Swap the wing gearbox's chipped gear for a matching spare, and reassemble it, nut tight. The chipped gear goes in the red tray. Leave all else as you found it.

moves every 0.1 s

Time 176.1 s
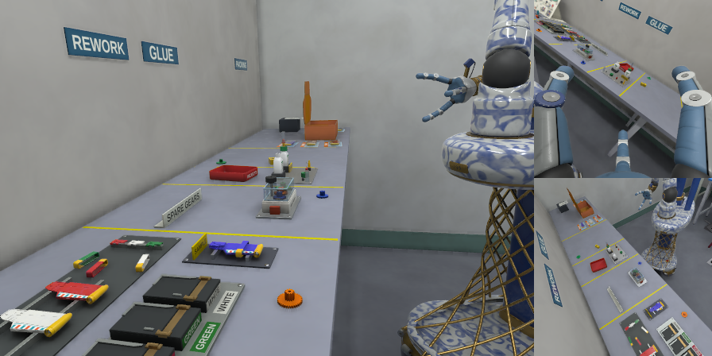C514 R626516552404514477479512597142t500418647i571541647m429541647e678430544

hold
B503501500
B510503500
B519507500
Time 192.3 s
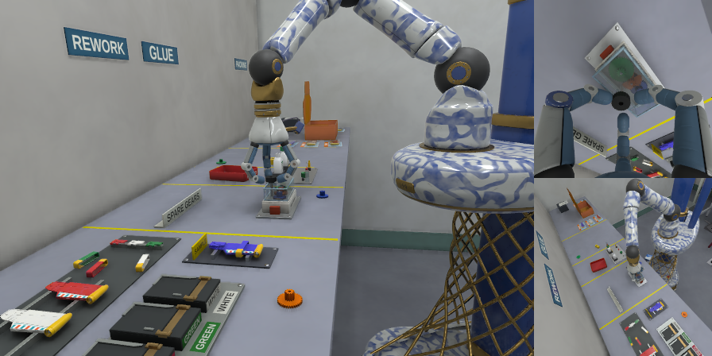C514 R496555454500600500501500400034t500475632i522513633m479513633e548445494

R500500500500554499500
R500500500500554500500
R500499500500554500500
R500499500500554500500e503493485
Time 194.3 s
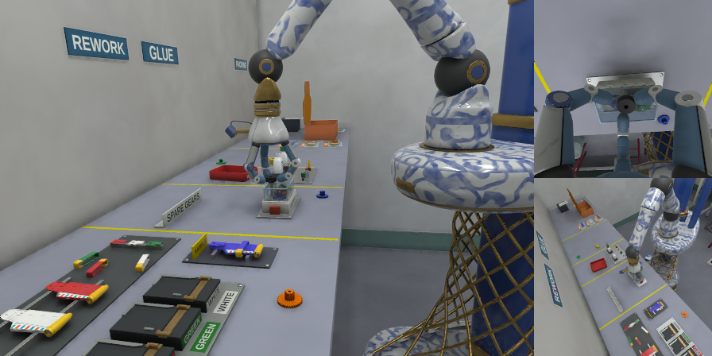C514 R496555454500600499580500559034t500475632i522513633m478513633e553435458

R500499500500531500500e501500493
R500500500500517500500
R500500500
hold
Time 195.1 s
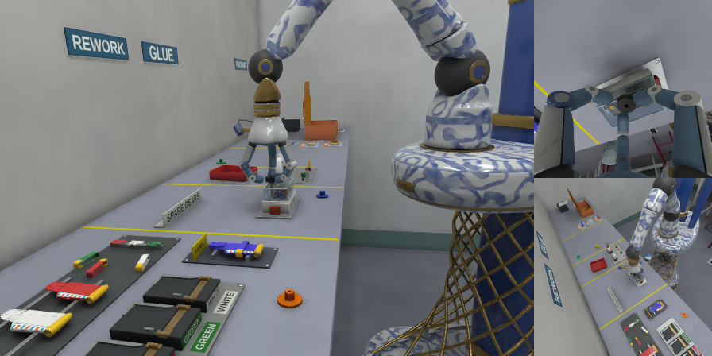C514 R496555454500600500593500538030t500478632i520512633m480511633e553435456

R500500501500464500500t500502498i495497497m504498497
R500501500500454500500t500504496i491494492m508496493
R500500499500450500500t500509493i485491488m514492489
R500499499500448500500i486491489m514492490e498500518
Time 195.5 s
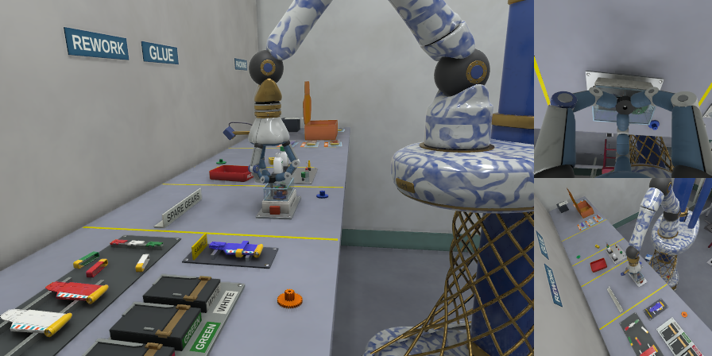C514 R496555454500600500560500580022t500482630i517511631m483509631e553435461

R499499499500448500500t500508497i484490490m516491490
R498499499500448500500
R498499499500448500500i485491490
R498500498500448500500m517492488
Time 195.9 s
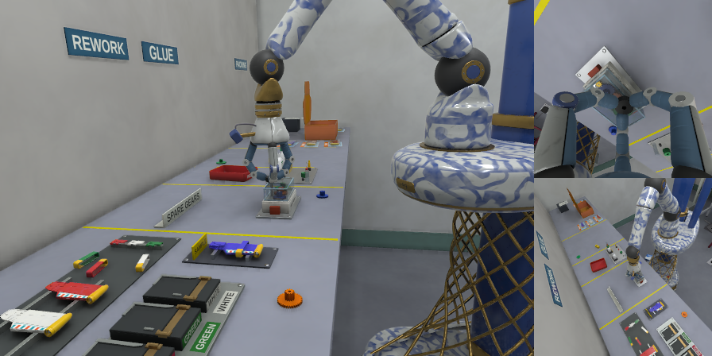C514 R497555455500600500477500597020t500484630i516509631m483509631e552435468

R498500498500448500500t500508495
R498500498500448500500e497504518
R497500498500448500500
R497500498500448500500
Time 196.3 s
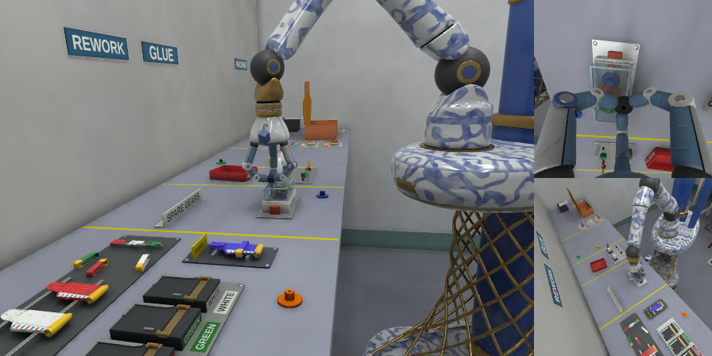C514 R497555455500600500415500553020t500483630i515509631m483508631e551436475

R497500498500448500500
R497500497500448500500
R497500497500448500500e497507518
R497500497500448500500
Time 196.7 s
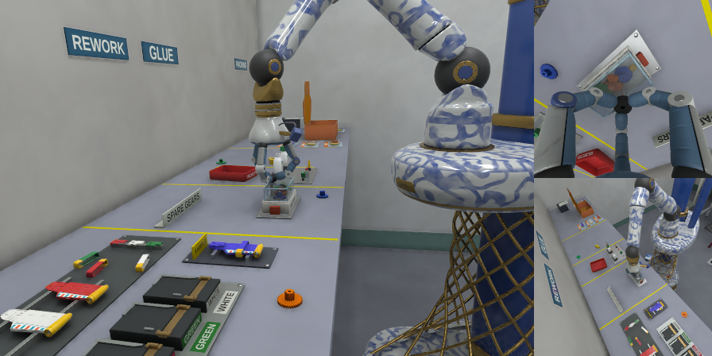C514 R497555455500600500403501478020t500482630i515507631m483507631e550439482

R497500497500448500500i485494490
R498500496500448501500
R498500496499448501500e497510518
R498500496500448500500e496512519
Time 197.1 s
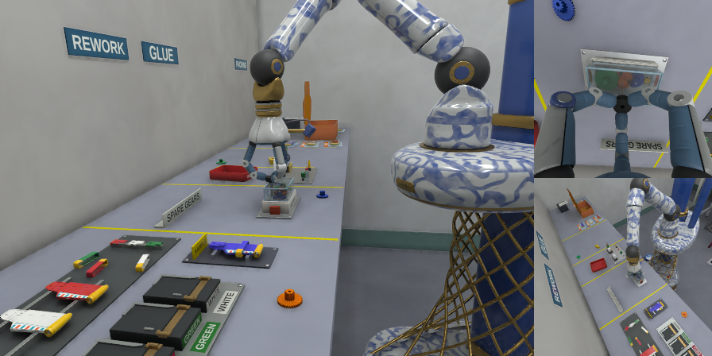C514 R497555455500600500447500415020t500482630i516507631m484507631e549442489

R498500497500449500500
R498500496500449500500t500511494i485496489m516494489
R498500496500448500500
R498500496500447500500
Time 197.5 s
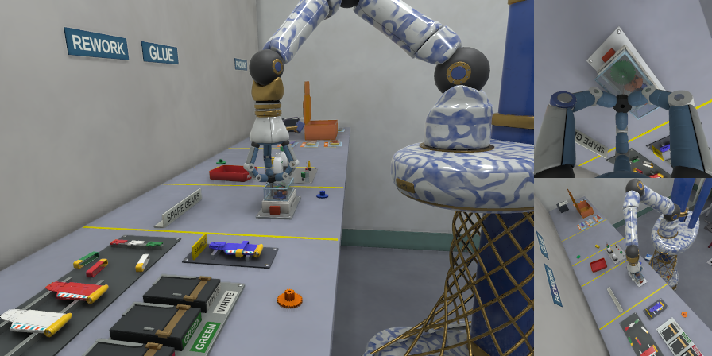C514 R497555455500600501521501402020t500482631i517507631m485507631e548446496

R498499496500448500500e497514517
R499499496499448500500e497515518
R499498497499448500500i482496489m513494490e497514516
R499498496500448500500
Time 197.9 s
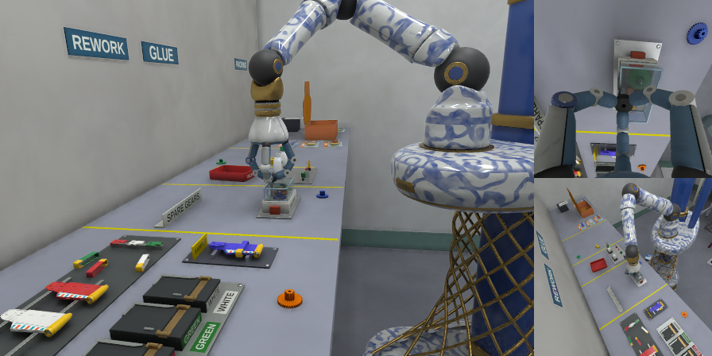C514 R496555455500600500584500445019t500483630i517508632m485508631e547452504

R499498496500450501500
R499498497500458501500e498512510
R500498497500470500500i482494487m513491489
R500498497500484500500
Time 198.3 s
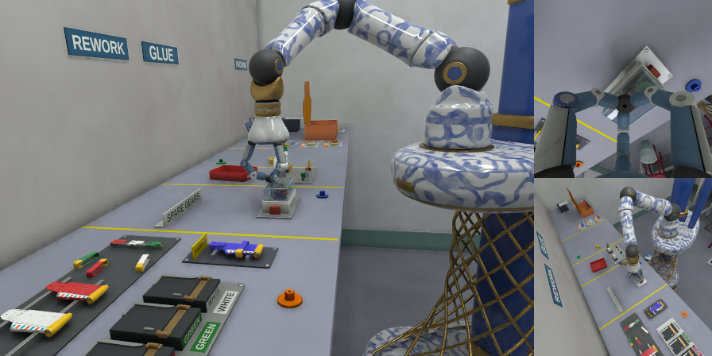C514 R496555455500600500600500504019t500484630i517509632m485509632e546457508

hold
hold
Rt500506496i486495491m511493492
R500499497500502500500t500502499i495498498m504497498
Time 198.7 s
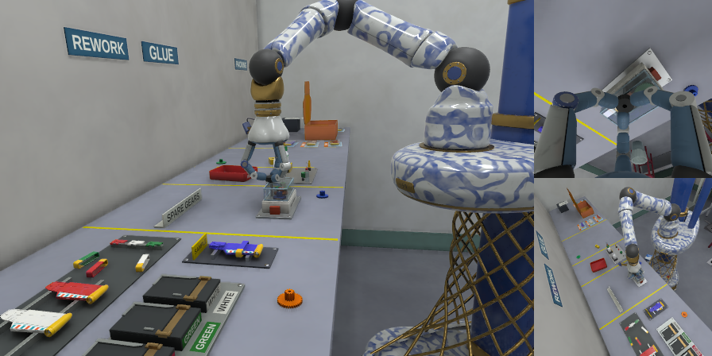C514 R496555455500600500600500509019t500484630i517510632m485509632e546457508

R500500497500505500500t500499500i500500501m499500500
R500500497500510499500t500498500i501501500m499501500
R500500498500527499500t500498500i501501499m498501499
R500501498500545500500t500497500i500501499m498501500
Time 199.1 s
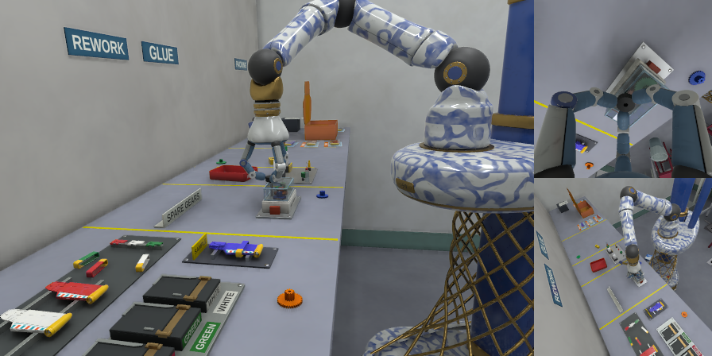C514 R496555454500600500598500480024t500482630i521510633m484510631e546456507

R500500499500554500500t500495500i502503499m495503500e502487487
R501500499499556500500t500494501
R500500500499556500500t500495502i501503499m496502501
R500500500500554499500i500501500
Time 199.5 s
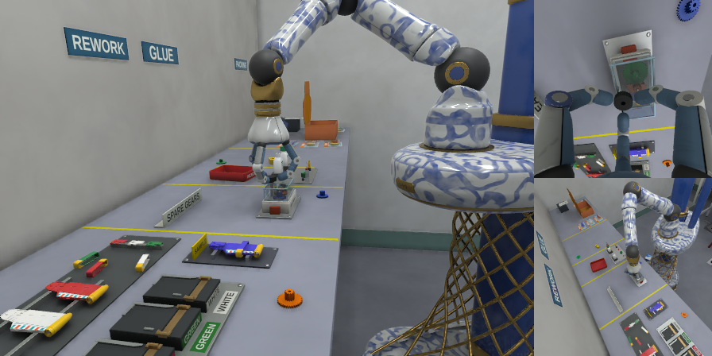C514 R496555454500600500551500414033t500476632i523513632m479512632e547449500

R500500500500554499500i499500500e502489485
R500499500500554500500
R500499501500555500500
R500500500500555500500
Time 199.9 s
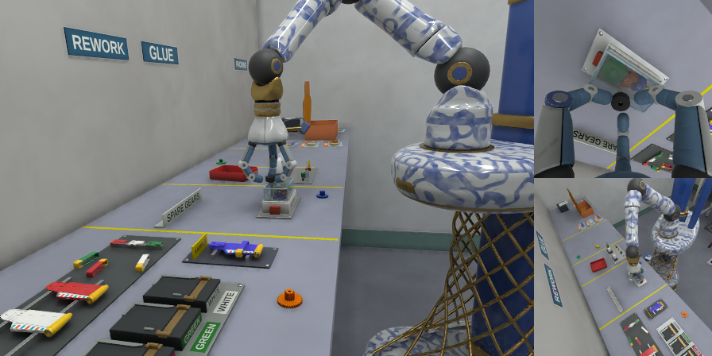C514 R496555454500600500482500402034t500475632i522513632m479512633e549444493

R500500500500555500500e502491484
R500499500500554500500
R501499500499554500500
R500500500499554500500
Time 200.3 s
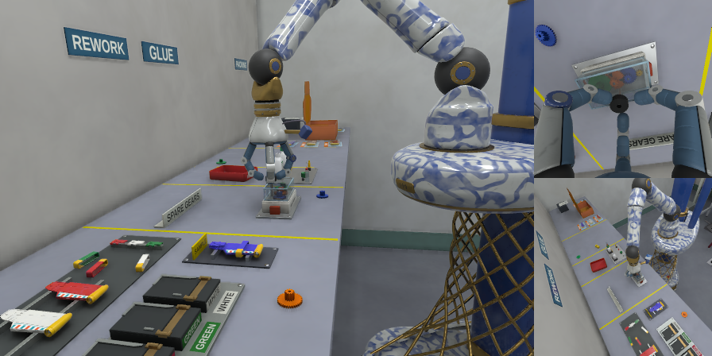C514 R496555454500600500411500455034t500475633i522513632m479512633e550440485

R500500500500554500500
R500500500500554500500
R500499500500555500500e502495485
R500499501500554500500
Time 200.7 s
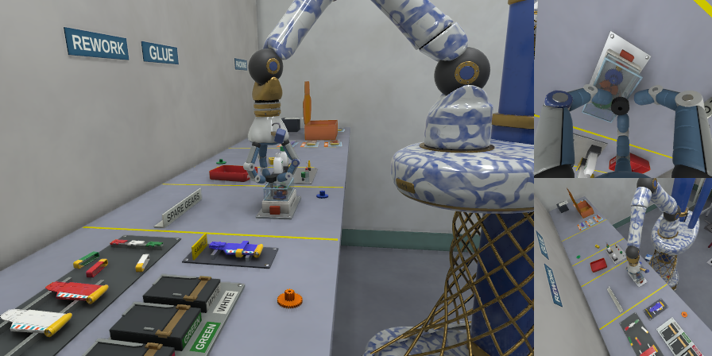C514 R496555454500600500406500535034t500475633i522513632m479512633e551437478

R500500501500554500500
R500500500500554500500
R500500500500554500500
R500500500500554501500e502497486
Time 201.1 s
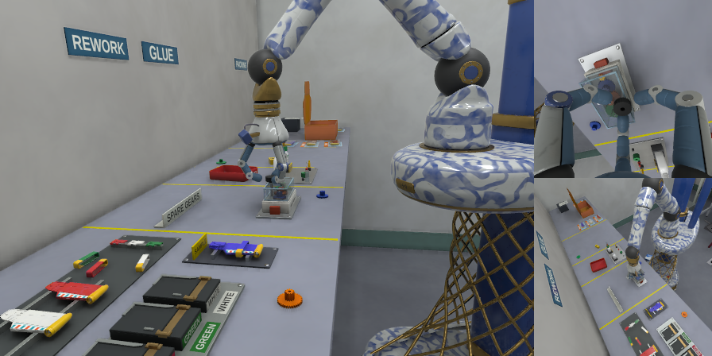C514 R496555454500600500461500592034t500475633i522513632m479513633e551436470

R501499500500554501500
R501499500500555500500
R500500500500554500500
R500500500500554500500
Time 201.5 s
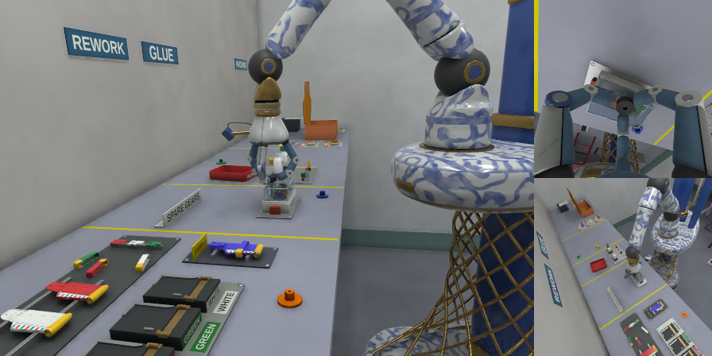C514 R496555454500600500541500591034t500475633i522513632m479513633e552435463

R500500500500555501500
R500500500500553501500e502500487
R500500500500543500500
R500499501500531500500
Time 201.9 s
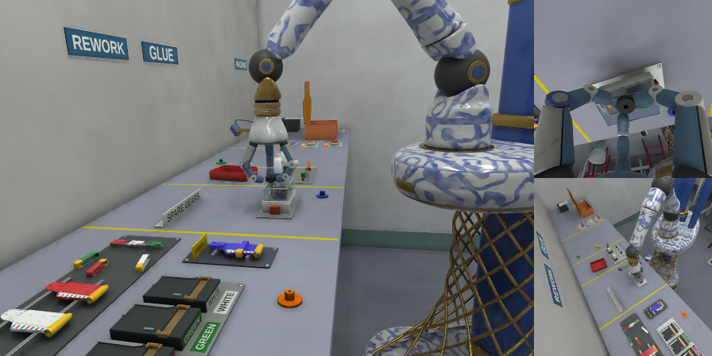C514 R496555454500600500591500542034t500475633i522513632m479513633e553435458

R500499500500516500500
R500500500500505500500
R500500500
hold
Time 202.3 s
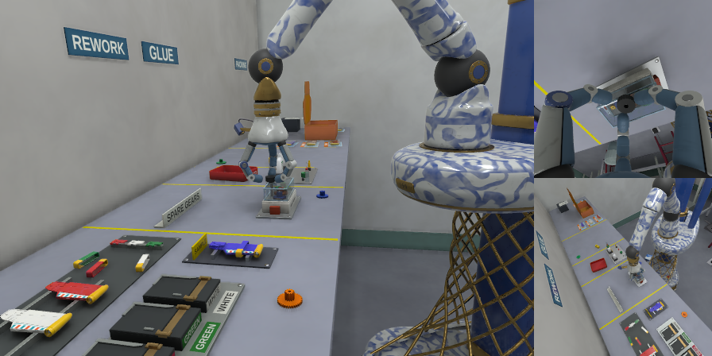C514 R496555454500600500594500534034t500475633i522513632m479513633e553435456

hold
hold
R500500500500498500500t500506500i496497500m505497500
R500501500500494500500t500511500i491494500m509494500
R500501501500479500500t500502499i498498499m503498498
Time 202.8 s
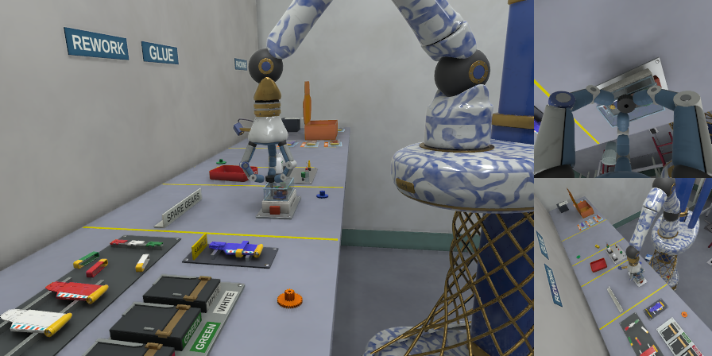C514 R496555454500600500593500536030t500478633i520512632m480512633e553435457

R500500500500464500500t500502497i494496495m506497495
R500500499500454500500t500504495i489493491m510495491
R500500499501450499500t500509494i485491489m514492489
R499499499500449500500i486492490
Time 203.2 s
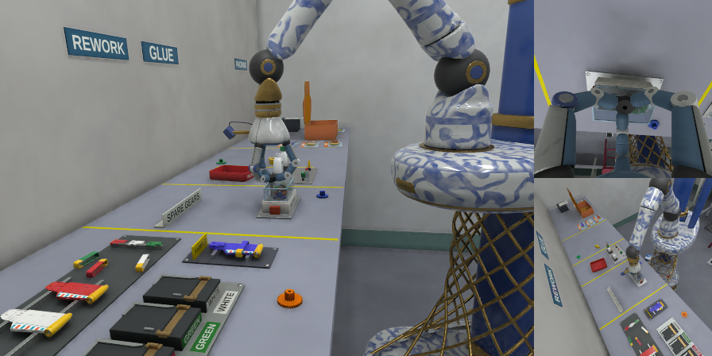C514 R496555455500600500552500585021t500484629i517510631m483508631e553435461

R499499499500448500500t500508496i484491489m517492489
R499499499500448500500i485491490
R498499499500448500500m518493489
R498500499500448500500i486490489m518493488
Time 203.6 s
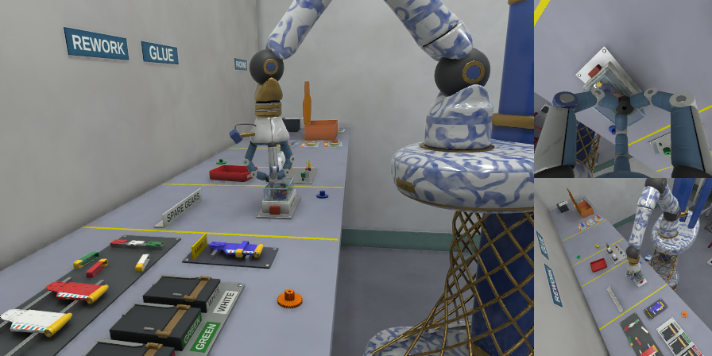C514 R497555455500600500478500597020t500484629i515511631m482507631e552435467

R498500499500448500500m519494488
R498500499500448500500e497504519
R497500499500448500500
R497500498500447500500
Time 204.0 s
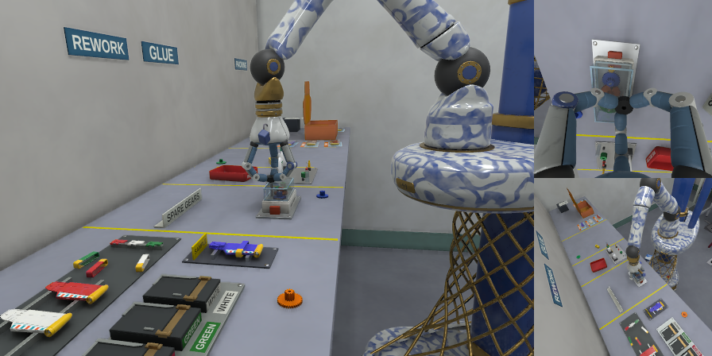C514 R497555455500600500415500553020t500484630i515510631m481507631e551436474

R497500498500448500500
R497500498500448500500
R497500497500448500500i488490490m520497488
R497500497500448500500e496508519
